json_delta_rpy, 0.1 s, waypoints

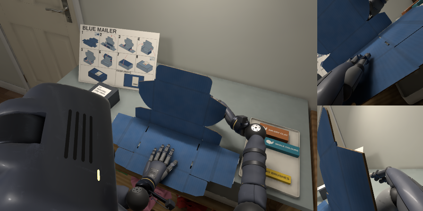R 669 -88 918, -13 90 -42, 88 30 36, 96, tips 13 -9 123, 21 106 124, 4 106 125, -13 107 122, -28 104 102. L 436 -15 747, 47 0 -88, -88 -1 -47, 32, tips 56 -104 75, 27 -145 95, 4 -156 98, -18 -147 95, -40 -123 85. Base. Camera -27 -184 1601, 67 28 -69, 40 -92 1

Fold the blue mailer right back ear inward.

{"right": {"position": {"x": -41.7, "y": 42.7, "z": -16.3}, "rotation": {"roll": -9.3, "pitch": -3.0, "yaw": 1.0}, "thumb": {"thumb_x": 9.4, "thumb_y": 0.8, "thumb_z": 0.6}, "index": {"index_x": 0.0, "index_y": -0.1, "index_z": 0.0}, "ring": {"ring_x": 0.0, "ring_y": -0.1, "ring_z": 0.0}}, "left": {"position": {"x": 0.1, "y": 1.0, "z": -9.8}, "rotation": {"roll": 0.3, "pitch": 3.1, "yaw": 0.0}, "grip": 0.15, "thumb": {"thumb_x": -0.7, "thumb_y": -0.2, "thumb_z": -0.2}, "index": {"index_x": 1.0, "index_y": 8.0, "index_z": 8.0}, "middle": {"middle_x": 1.2, "middle_y": 12.2, "middle_z": 13.8}, "ring": {"ring_x": 1.2, "ring_y": 7.8, "ring_z": 8.0}, "little": {"little_x": -0.1, "little_y": 0.1, "little_z": 0.1}}}
